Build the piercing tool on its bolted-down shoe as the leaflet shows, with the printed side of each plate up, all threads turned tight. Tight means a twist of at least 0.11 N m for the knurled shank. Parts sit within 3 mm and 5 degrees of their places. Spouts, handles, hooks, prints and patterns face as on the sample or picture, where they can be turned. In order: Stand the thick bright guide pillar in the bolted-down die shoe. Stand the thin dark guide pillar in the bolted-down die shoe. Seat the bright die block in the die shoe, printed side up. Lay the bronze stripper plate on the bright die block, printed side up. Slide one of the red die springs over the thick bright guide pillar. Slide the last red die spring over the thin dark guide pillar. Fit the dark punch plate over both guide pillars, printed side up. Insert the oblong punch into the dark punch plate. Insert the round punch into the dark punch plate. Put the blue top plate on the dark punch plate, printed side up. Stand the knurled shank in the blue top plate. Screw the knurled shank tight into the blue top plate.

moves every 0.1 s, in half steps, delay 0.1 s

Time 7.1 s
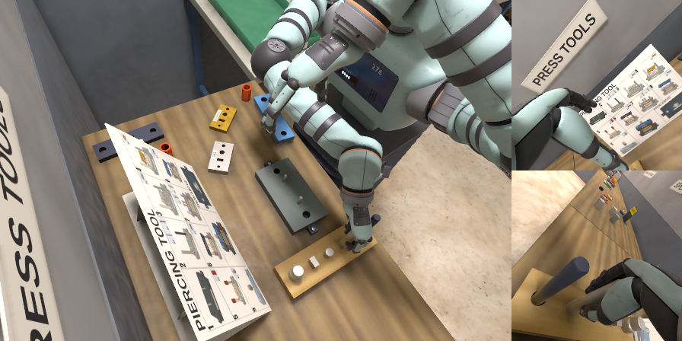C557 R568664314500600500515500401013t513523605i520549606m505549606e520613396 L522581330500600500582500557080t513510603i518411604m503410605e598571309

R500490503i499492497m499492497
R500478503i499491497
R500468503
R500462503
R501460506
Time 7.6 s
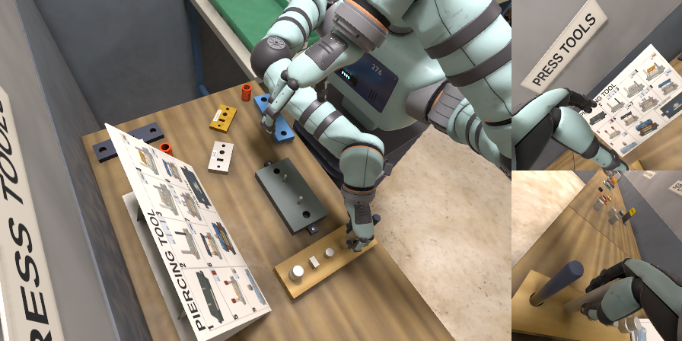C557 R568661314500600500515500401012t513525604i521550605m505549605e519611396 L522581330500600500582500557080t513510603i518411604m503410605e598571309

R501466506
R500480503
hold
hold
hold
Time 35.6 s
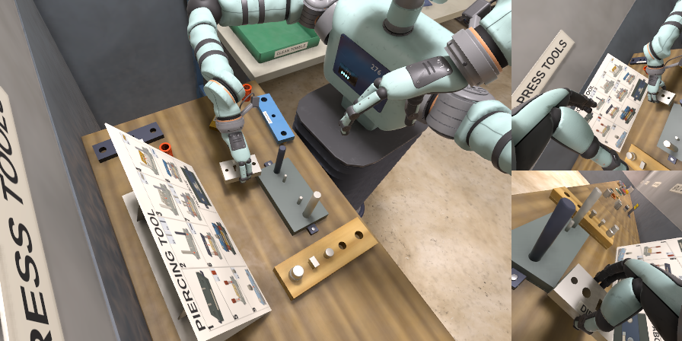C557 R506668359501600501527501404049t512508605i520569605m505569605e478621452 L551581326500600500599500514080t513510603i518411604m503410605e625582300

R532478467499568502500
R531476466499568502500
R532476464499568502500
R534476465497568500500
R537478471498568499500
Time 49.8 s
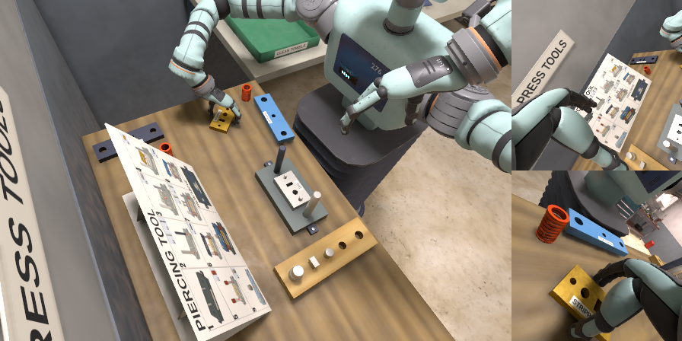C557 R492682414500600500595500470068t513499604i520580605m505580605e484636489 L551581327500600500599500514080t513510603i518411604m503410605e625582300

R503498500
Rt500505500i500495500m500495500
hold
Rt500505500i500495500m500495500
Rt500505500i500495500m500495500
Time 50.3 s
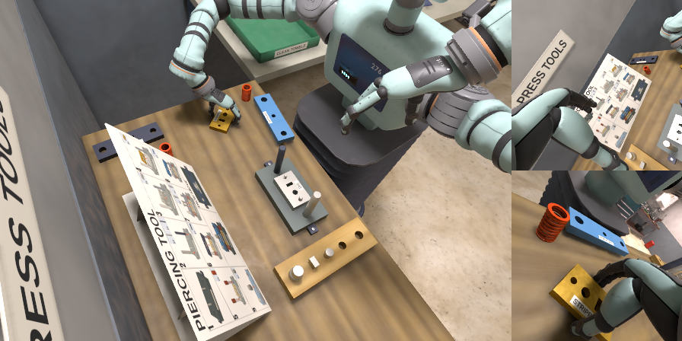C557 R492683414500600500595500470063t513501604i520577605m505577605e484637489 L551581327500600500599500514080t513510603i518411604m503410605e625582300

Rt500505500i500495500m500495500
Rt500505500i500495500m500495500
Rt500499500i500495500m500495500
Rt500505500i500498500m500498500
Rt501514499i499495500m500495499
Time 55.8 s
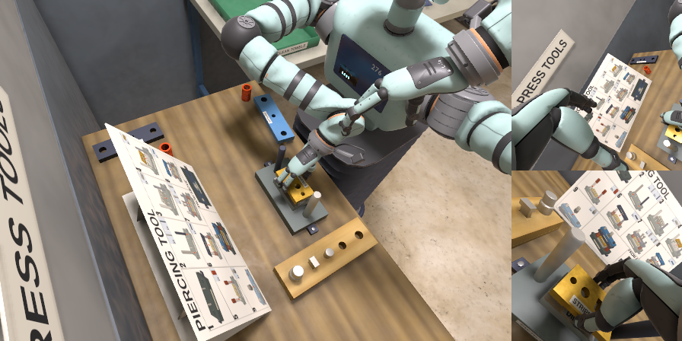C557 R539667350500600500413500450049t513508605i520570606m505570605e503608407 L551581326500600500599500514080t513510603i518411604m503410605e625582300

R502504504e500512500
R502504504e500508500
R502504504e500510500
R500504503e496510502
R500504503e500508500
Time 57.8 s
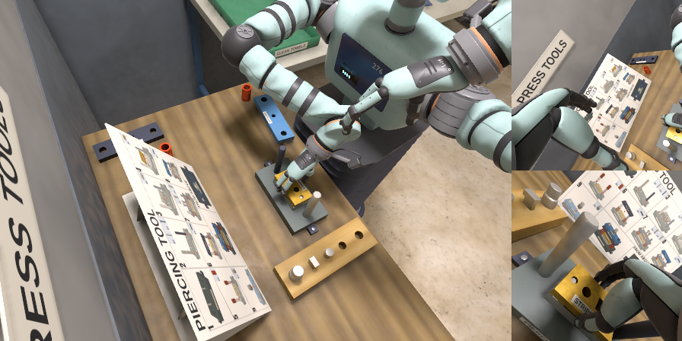C557 R539671350499600499413499450048t513509604i520569605m504569605e502614407 L552581327500600500599500514080t513510603i518411604m503410605e625582300

R503496505t501509500i500495500m500495500
R505496504t500499500i500501500m500501500
R505496504t500499500i500501500
Rt500499500i500502500m500501500
R502492504t500498500i500502500m500501500
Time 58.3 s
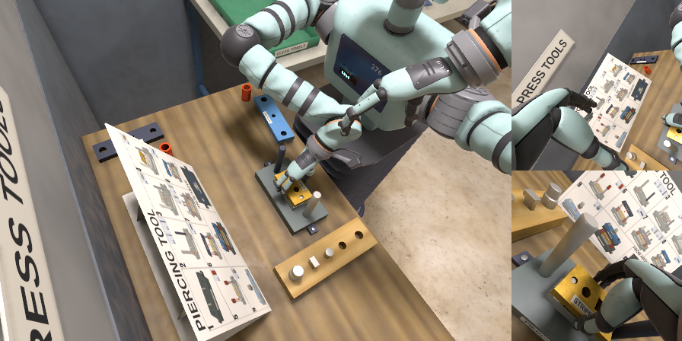C557 R540671350500600500413500450053t513507604i520572605m505572605e503613407 L551581326500600500599500514080t513510603i518411604m503410605e625582300

R502476504t500494500i500505500m500505500
R500456503t500504500i500500501m501500500
R493430505498498499500t500512500i500494500m501495500
R484410507498496499500t501526496i499486499m500487498e482450524
R459412515500490500500t500501500i500501500m500499500e464466543
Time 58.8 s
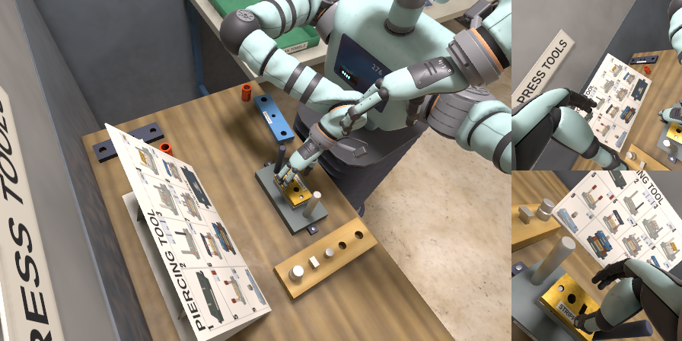C557 R539659351500600499414499449047t513512605i520571606m505571605e502606408 L552581326500600501599500514080t513510603i518411604m503410605e625582300

R437422523502484501500i500501500m500500501e446490562
R416442529500478500500i500502500m500502501e435520579
R405462533501474498500e436540587
R401476535502474501500i500499500e442552592
R401486535502474501500e453564588
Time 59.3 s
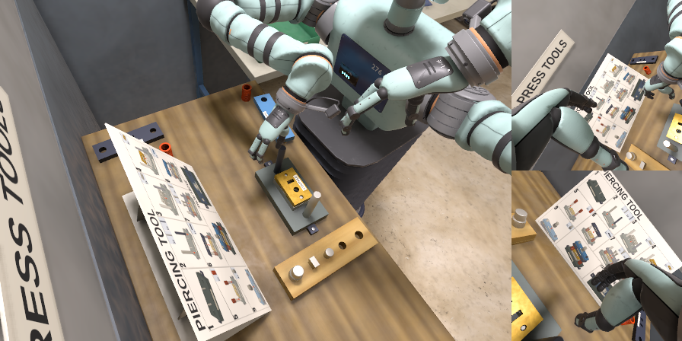C557 R518643357501600500425500434046t513510605i520569605m505569605e488605427 L551581326500600500599500514080t513510603i518411604m503410605e625582300

R401492535500474500500
R398496535500474500500
R398496535500472503500
R398496535500472503500
R400500537500472500500
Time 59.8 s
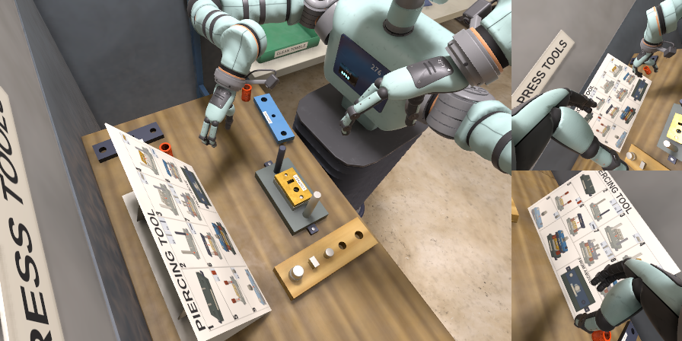C557 R489642366501600500445500417046t513510605i520569605m505569605e478620451 L551581326500600500599500514080t513510603i518411604m503410605e625582300

R401508535500472500500e502542545
R404522532500474503500
R409536532500476503500
R423556527500480503500
R441572521499484502500
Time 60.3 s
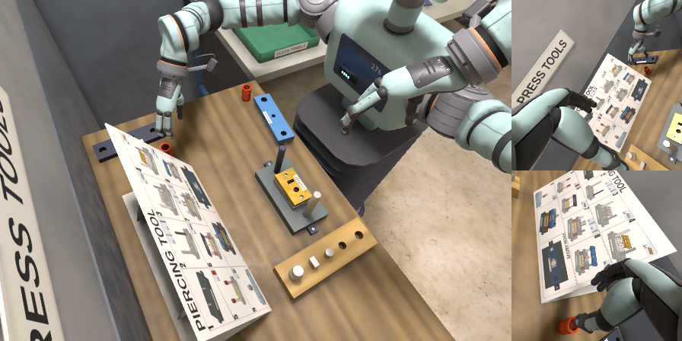C557 R462648375501600500467500406046t513510605i520569605m505569605e479631464 L551581327500600500599500514080t513510603i518411604m503410605e625582300

R464572515500488500500
R482564509
R495548503500498503500
R500530503
R503512503
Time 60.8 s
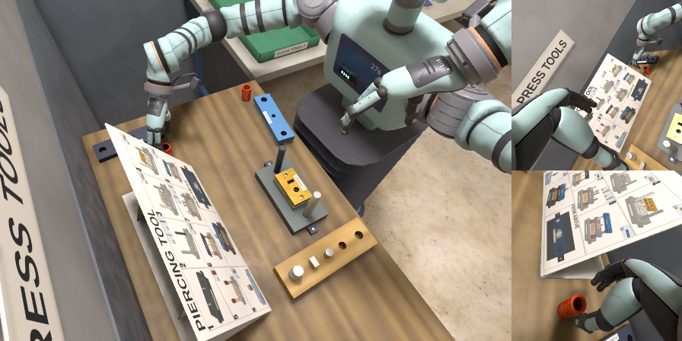C557 R455666378501600500474500403046t513510605i520569605m505569605e481642467 L551581327500600500599500514080t513510603i518411604m503410605e625582300

hold
hold
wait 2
R501498498
hold
hold
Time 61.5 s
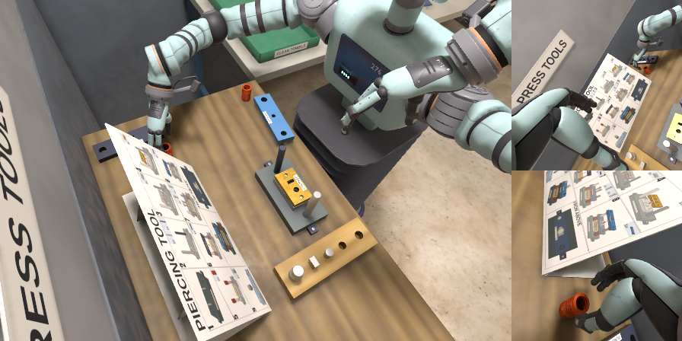C557 R455667378500600500474500404046t513510605i520569605m505569605e482643467 L551581327500600500599500514080t513510603i518411604m503410605e625582300

hold
R502514501
R502530501
R502530501
R502522501
R502510501
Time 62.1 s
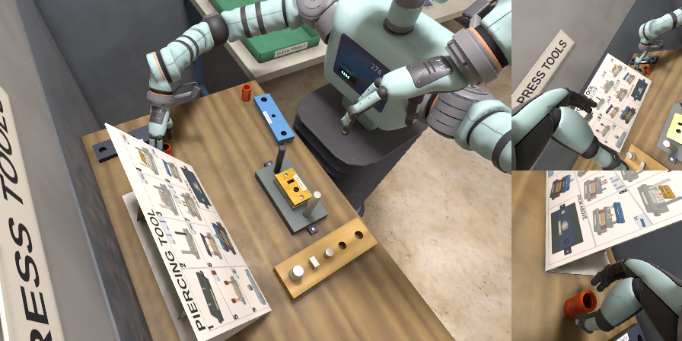C557 R455673377501600500474500404046t513510605i520569605m505569605e483646467 L551581327500600500599500514080t513510603i518411604m503410605e625582300

hold
hold
Rt500503500i500497500m500497500
Rt500505500i500495500m500495500
Rt500505500i500495500m500495500
Rt500505500i500495500m500495500
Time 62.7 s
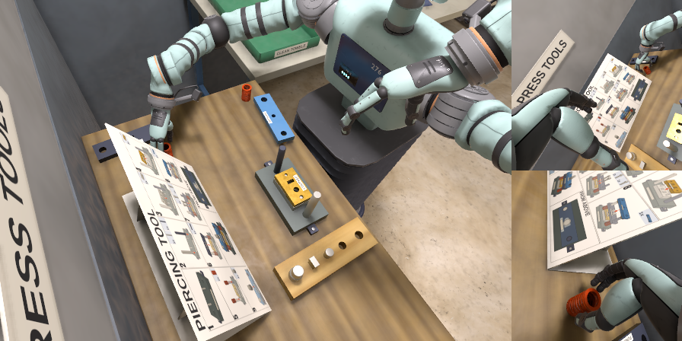C557 R455674377500600500474500404042t513512605i520566605m505566605e483647467 L551581327500600500599500514080t513510603i518411604m503410605e625582300

Rt500504500i500495500m500495500
Rt500504500i500495500m500495500
Rt500504500i500495500m500495500
Rt500504500i500494500m500495500
Rt500505500i500494500m500495500
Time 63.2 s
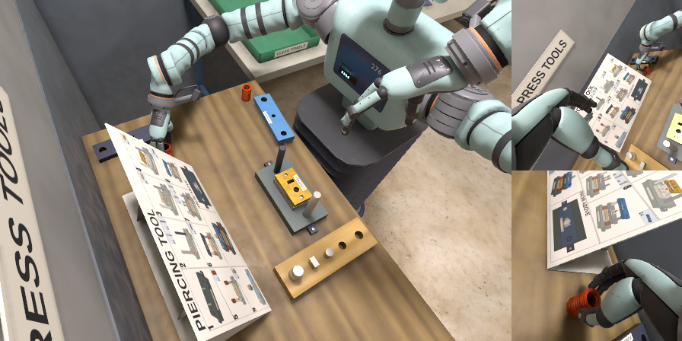C557 R455674377500600500474500404028t513518605i520559605m505559605e483647467 L551581327500600500599500514080t513510603i518411604m503410605e625582300

Rt500502500i500499500m500499500
Rt500507499i500498499m500498499
Rt501513497i499496498m500495498
R502494501t501515496i499494498m500493497
R502480501
R502464501t501514496i499492498m500492497
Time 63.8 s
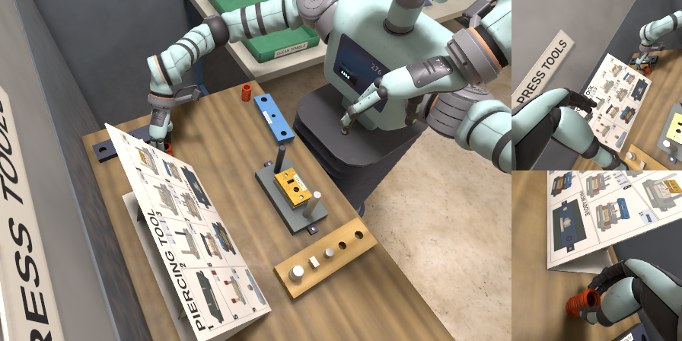C557 R455674377500600500474500404024t513520605i520556605m505557606e483647467 L551581327500600500599500514080t513510603i518411604m503410605e625582300

R502462501
R502468501e496492492
R502480501
hold
hold
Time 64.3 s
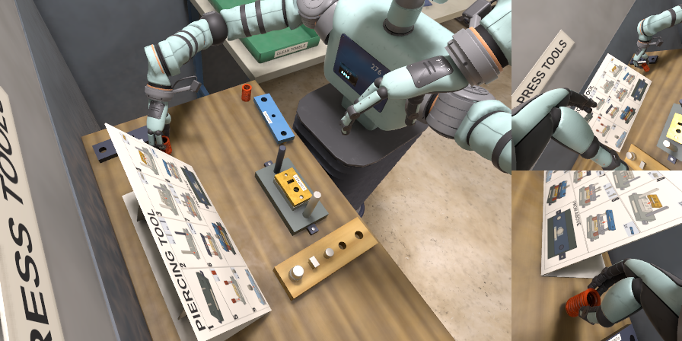C557 R455667377500600500474500404023t513520604i520556605m505556605e482643467 L551581327500600500599500514080t513510603i518411604m503410605e625582300

hold
R504476501
R508452499
R518430494500498500500
R533416488500496500500
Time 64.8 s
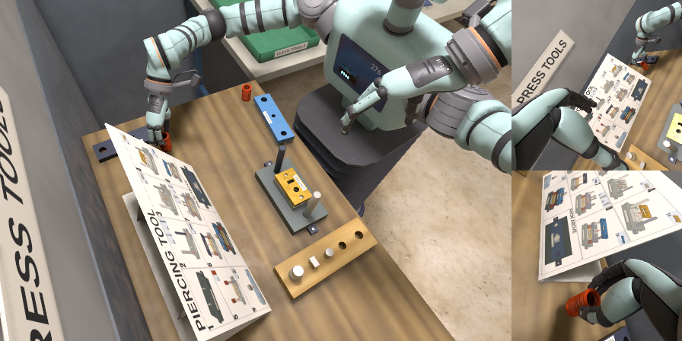C557 R456660377500600500474500403023t513520604i520556605m505556605e481641466 L551581327500600500599500514080t513510603i518411604m503410605e625582300

R553418479500494500500
R569428469500492500500
R582444464500490500500
R590458460500488500500
R594468458500488500500
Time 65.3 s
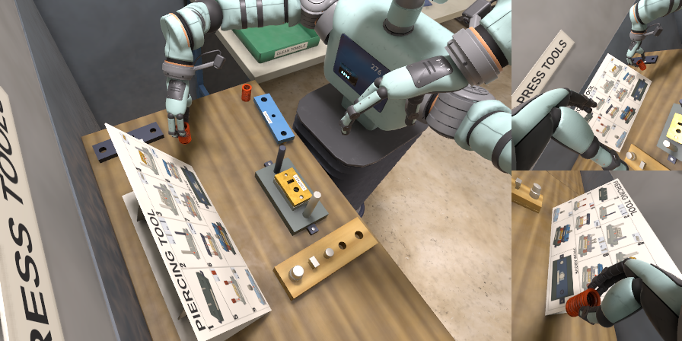C557 R473642369500600500481500402023t513520604i520556605m505556605e478629460 L551581327500600500599500514080t513510603i518411604m503410605e625582300

R597478458498488499500e506492448
R597482458498488499500e510496444
R596482459500488500500
R598484459500488500500
R597484458498488499500
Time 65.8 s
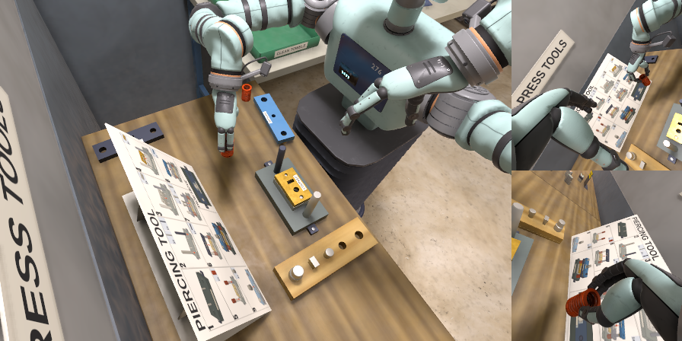C557 R500637357499600501492501400023t513520604i520556605m505556605e480624445 L551581326500600500599500514080t513510603i518411604m503410605e625582300

R596484459498488499500
R596484459498488499500e527488432
R596484459498488499500e534488430
R596486459500488500500e539486431
R596490459500488500500
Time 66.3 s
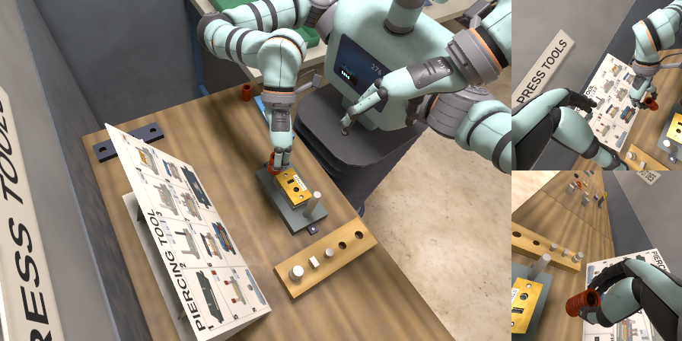C557 R526633344500600500504500400023t513520604i520556605m505556605e487619426 L551581326500600500599500514080t513510603i518411604m503410605e625582300

R591496461498490499500
R578504468497490500500
R560512477497492500500
R537518486
R518518494498498499500
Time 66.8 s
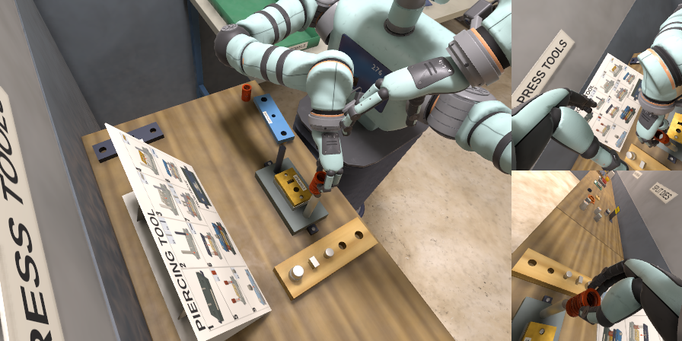C557 R548635334499600500512500401023t513520604i520556605m505556605e498616411 L552581326500600500599500514080t513510603i518411604m503410605e625582300

R507510501
hold
hold
hold
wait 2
R498496506
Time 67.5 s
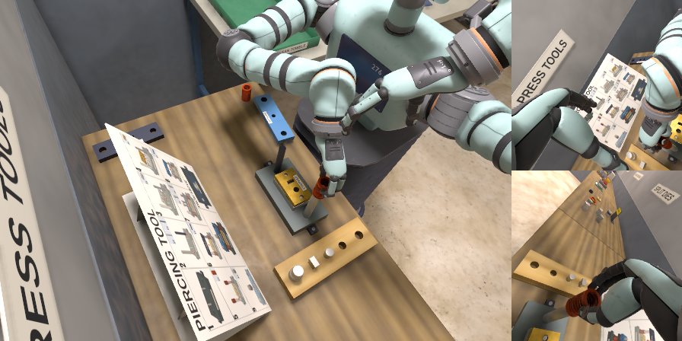C557 R549638334500600500513500401023t513520604i520556605m505556605e500618410 L552581326500600500599500514080t513510603i518411604m503410605e625582300

hold
hold
hold
R502500501
R502504501
R500506503
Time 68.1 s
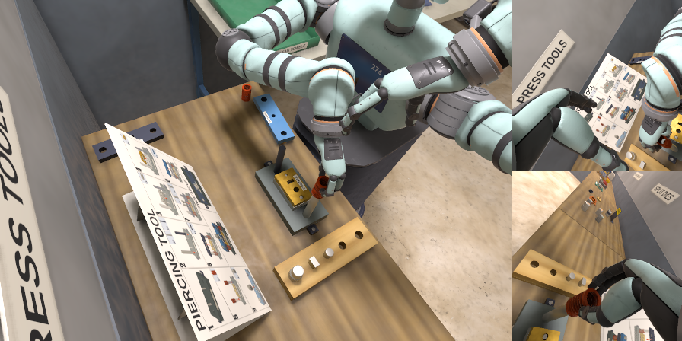C557 R549638334500600500513500401023t513520604i520556605m505556605e499619410 L552581326500600500599500514080t513510603i518411604m503410605e625582300

R500508503
R500508503
R500508503
R500506503
R500502503
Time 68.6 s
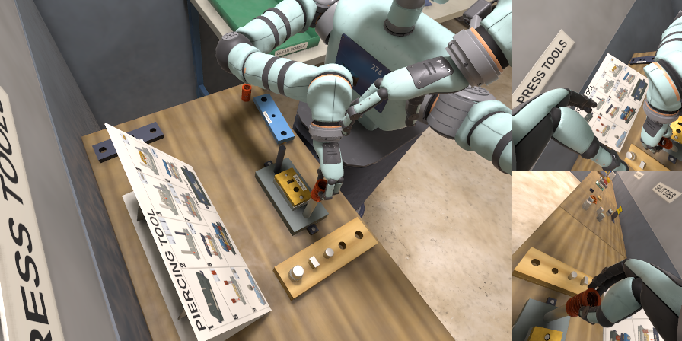C557 R549641334500600500513500401023t513520604i520556605m505556605e499621410 L552581326500600500599500514080t513510603i518411604m503410605e625582300

hold
hold
R501510506
R501522506e500528503
R501532506
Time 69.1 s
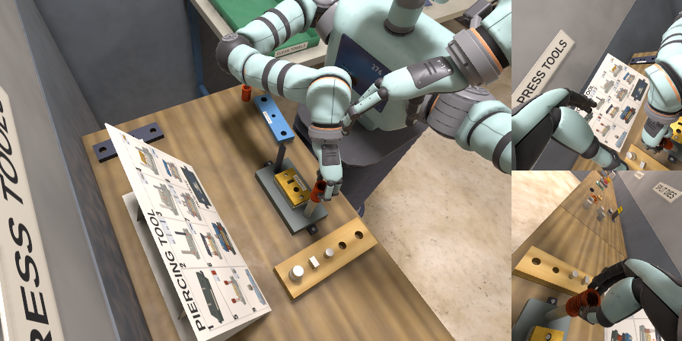C557 R549643334500600500513500401023t513520604i520556605m505556605e499622411 L552581326500600500599500514080t513510603i518411604m503410605e625582300

R502538504
R502548504
R500554503
R500554503
R500550503
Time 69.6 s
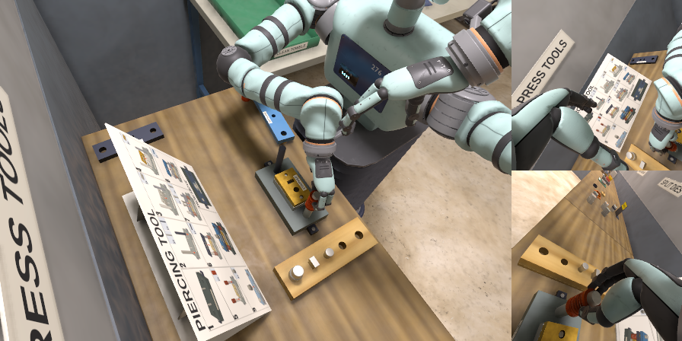C557 R548656334500600500513500401023t513520604i520556605m505556605e500632412 L552581326500600500599500514080t513510603i518411604m503410605e625582300

R502538504
R502528504
R500520503
R500512503
R500504503
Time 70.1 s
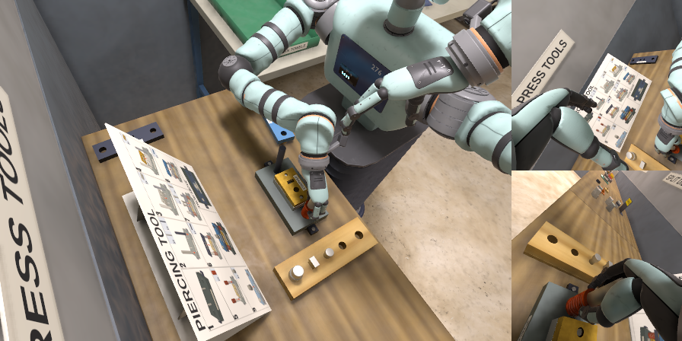C557 R549667334500600500513500401023t513520604i520556605m505556605e500639414 L552581326500600500599500514080t513510603i518411604m503410605e625582300

hold
hold
hold
Li501500500
Lm501500500
Li502500500m502500500
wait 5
R502498504t501507499i499496499m500496499 Lt500495501i500508501m500506500
Rt500501500i500499500m500499500 Lt500489501i500514501m500511500
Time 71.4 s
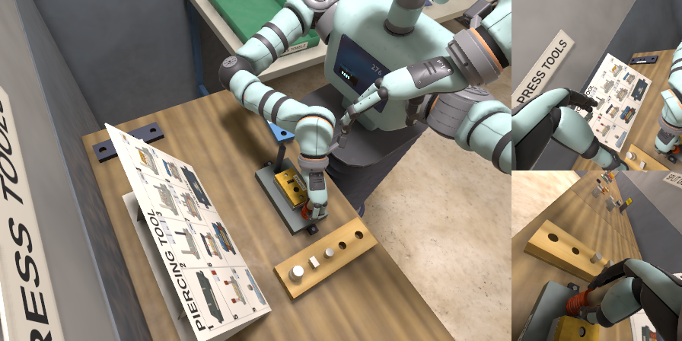C557 R549668334500600500513500401023t513520604i520556605m505556605e500640414 L552581326500600500599500514080t513510603i520412604m505411605e625582300

R501496506t500499500i500501500m500501500 Lt500488501i500513500m500512500
R501494506t500499500i500502500m500502500 Lt500488500i500511500m500512500
R502478504t500498500i500502500m500502500 Lt500489500i500505500m500511500
R500458503t500497500i500503500m500502500 Lt500495500i500505500m500505500
R500438503t500494500i500507500m500508500 Lt500499500i501500500m500501500
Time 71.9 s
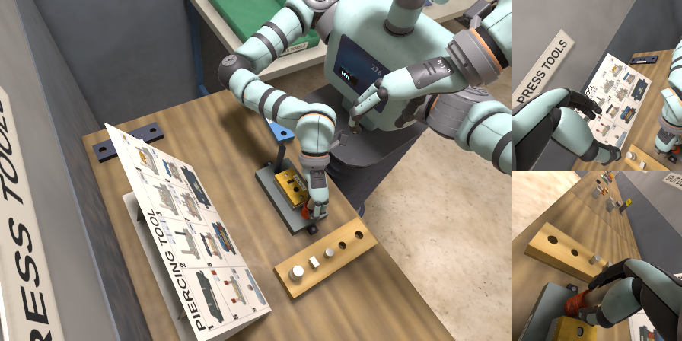C557 R549665335500600500513500401029t513518605i520559605m505559606e500639414 L551581326500600500599500514051t513493605i520429605m505429605e625582300

R502428504t500495500m500507500e499458489 Lt500491500i500505500m500504500
R498424506t500497500e498456490 Lt500499500i500501500m500502500
R490426510e491454498 Lt500494500i499504500m500504500
R466432529e473462520 Lt500502500i500499500m501500500
R441436550 Lm500499500
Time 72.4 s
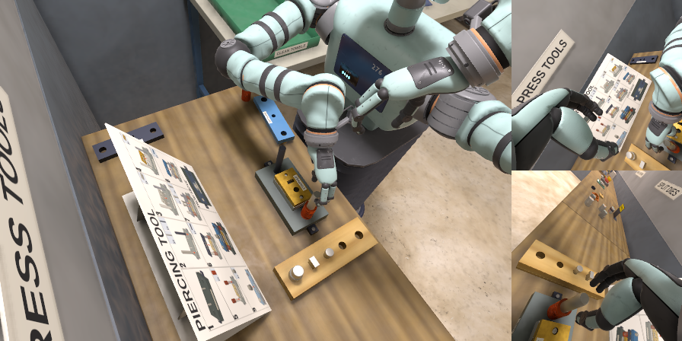C557 R547646336500600500513500401040t513513605i520565605m505566606e498627412 L552581326500600501599500514042t513488605i520433605m505432605e625582300

R429440558m500499500 Lm500499500
R427440557
R429440558
R429440558e466474563 L502498504
R430442557e472478560 L490508515500502500500
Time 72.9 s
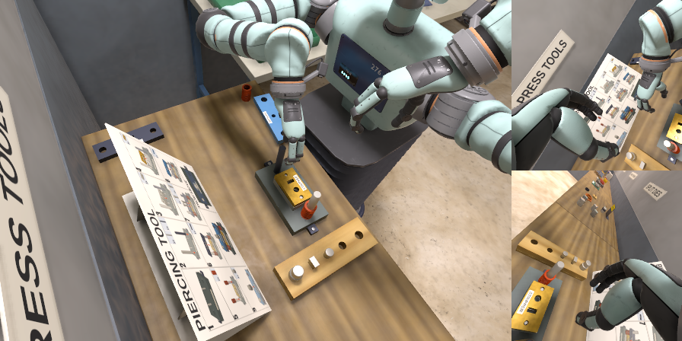C557 R527629351500600499513499401040t513513605i520565605m505566606e486617428 L551581327500600500599500514046t513490605i520431605m505431605e625582300

R429442558e476476561 L477518531500506500500
R426442558e480474559 L462532546500510500500
R426440558e484472557 L450542560500514500500
R426442558e488474552 L445548566500516500500
R429442558 L443550569500516500500
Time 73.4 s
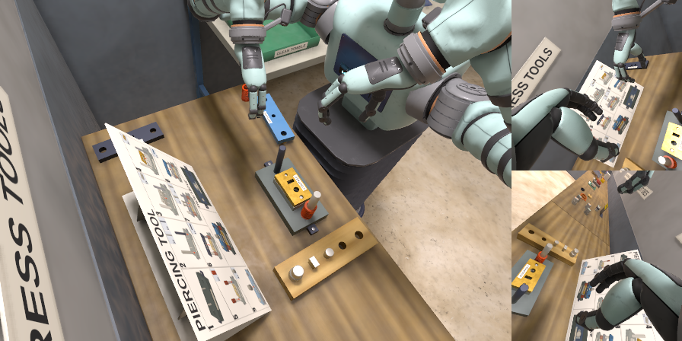C557 R509615365500600499513499401040t513513605i520565605m505565606e480610445 L544589336500600500600500506046t513490605i520431605m505431605e617583299

R430446557 L443552569500516500500
R433450556 L443550569500516503500
R440462551 L444552571500516503500
R450478542 L444552571500516500500
R467496527e499500514 L449552572502516501500e417538522
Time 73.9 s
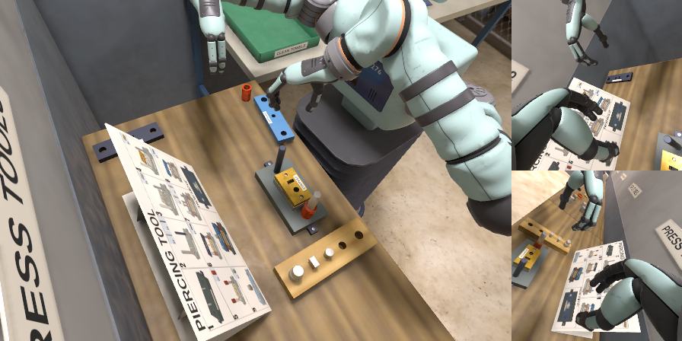C557 R489602381500600499513499401040t513513605i520565605m505565606e478604459 L526605356500600500599499489046t513490605i520431605m505431605e596588301

R483510514e498516506 L453554573502516501500e419544526
R495510506 L459554575502516501500
L464554579500516503500
L471554582500518503500
L477554585500518500500
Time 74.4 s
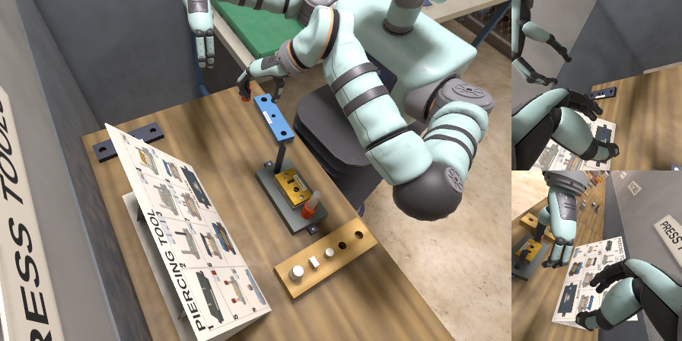C557 R485603384500600500513500401040t513513605i520565605m505565606e478606462 L513621378500600500597500474046t513490605i520431605m505431605e574598310

L481554586500516500500
L486552587502516501500e447546549
L493552587500516503500e450546555
L498552587500516503500e457544553
L501552587502516501500
